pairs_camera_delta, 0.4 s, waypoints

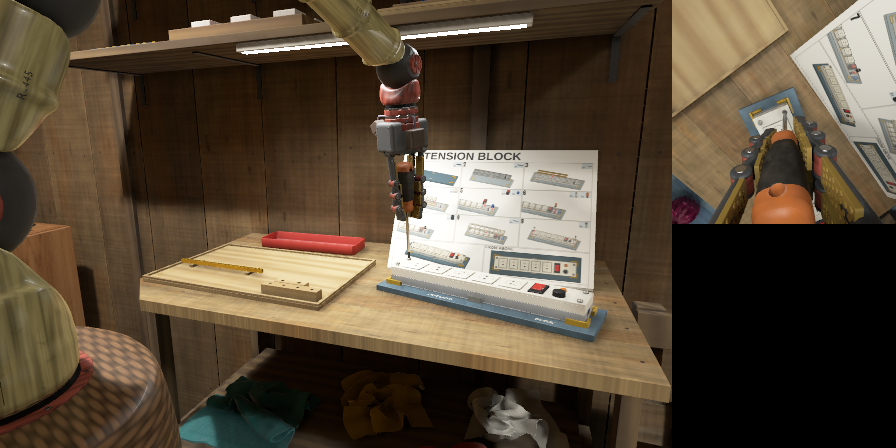R 144 -28 920, 10 95 28, 84 -23 49, 27. Base. Camera 1130, -2 -98 -21

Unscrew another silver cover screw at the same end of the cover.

position x=+3 y=+2 z=+2 rotation rx=-4.8 ry=-45.7 rz=-13.2 grip=-27 | base forward=+0 left=+0 turn_left=+0.0
